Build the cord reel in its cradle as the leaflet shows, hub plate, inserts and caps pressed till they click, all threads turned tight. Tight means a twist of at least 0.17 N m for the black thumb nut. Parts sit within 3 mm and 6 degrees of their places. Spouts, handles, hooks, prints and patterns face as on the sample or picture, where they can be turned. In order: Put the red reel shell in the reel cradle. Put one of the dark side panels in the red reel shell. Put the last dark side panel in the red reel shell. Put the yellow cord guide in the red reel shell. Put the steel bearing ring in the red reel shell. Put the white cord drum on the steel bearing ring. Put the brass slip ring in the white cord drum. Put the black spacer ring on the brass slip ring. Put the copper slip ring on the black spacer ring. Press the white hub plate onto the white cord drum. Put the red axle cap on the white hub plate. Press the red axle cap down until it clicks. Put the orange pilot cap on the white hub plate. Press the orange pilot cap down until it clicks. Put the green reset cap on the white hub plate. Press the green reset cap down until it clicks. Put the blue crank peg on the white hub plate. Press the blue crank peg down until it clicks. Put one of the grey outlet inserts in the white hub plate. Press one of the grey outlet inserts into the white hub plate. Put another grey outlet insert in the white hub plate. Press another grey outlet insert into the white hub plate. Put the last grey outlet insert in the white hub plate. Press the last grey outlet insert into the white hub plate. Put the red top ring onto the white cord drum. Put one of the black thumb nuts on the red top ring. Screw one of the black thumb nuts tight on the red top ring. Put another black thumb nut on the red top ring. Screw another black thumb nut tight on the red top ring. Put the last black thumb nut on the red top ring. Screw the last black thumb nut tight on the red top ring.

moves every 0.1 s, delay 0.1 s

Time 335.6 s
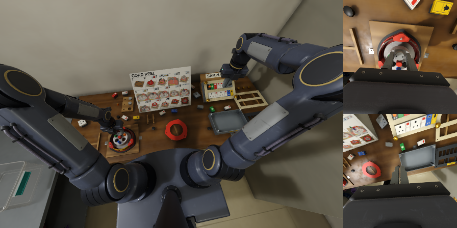C560 R573620363500600500600500499003e574536289 L413677315500600500599500516032e411545287

hold
hold
hold
hold
hold
L500500499
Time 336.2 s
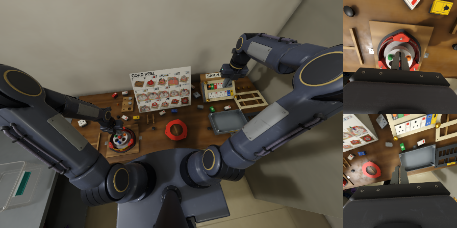C560 R573620363500600500600500499003e574536289 L413677315500600500599500517003e411545287

L501501496
L501501494
L500502495
L500504498
L500506499
